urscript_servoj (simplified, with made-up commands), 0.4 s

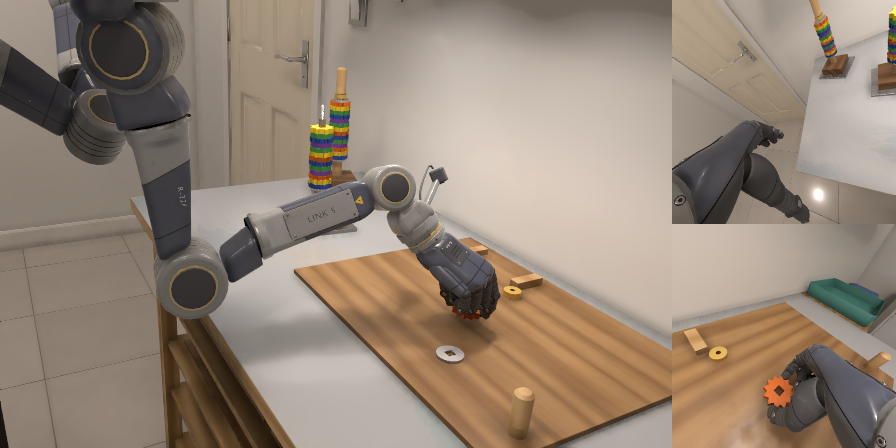R joints 66 15 -19 93 -16 -70 64, 362 -596 40, 36 -7 -93, -20 -98 0, 28, tips 15 16 124, 14 73 126, 6 44 70, -10 40 61, -21 40 55. L joints -53 62 61 113 -45 -97 -36, 489 163 240, 0 0 -100, -100 0 0, 96, tips 15 12 123, 21 -106 124, 4 -106 125, -13 -107 122, -28 -104 102. Torso joints 559. Base. Camera -505 -727 501, 86 36 -37, 40 -91 5
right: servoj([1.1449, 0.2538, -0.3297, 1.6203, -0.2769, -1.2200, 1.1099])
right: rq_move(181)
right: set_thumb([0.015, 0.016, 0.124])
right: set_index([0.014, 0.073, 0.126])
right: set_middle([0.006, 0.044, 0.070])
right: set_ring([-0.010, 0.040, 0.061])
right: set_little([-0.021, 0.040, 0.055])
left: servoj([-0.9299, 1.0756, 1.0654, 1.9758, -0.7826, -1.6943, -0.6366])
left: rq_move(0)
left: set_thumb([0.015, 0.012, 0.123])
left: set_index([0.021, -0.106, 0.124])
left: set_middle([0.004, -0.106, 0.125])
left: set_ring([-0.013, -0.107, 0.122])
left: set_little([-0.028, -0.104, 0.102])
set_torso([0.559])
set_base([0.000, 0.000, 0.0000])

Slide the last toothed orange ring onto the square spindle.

right: servoj([1.0749, 0.3215, -0.3497, 1.8003, -0.2006, -1.4385, 1.0025])
right: rq_move(218)
right: set_thumb([0.015, 0.024, 0.124])
right: set_index([0.015, 0.064, 0.124])
right: set_middle([0.007, 0.044, 0.065])
right: set_ring([-0.010, 0.040, 0.058])
right: set_little([-0.021, 0.041, 0.053])
set_base([0.000, 0.000, -0.0004])
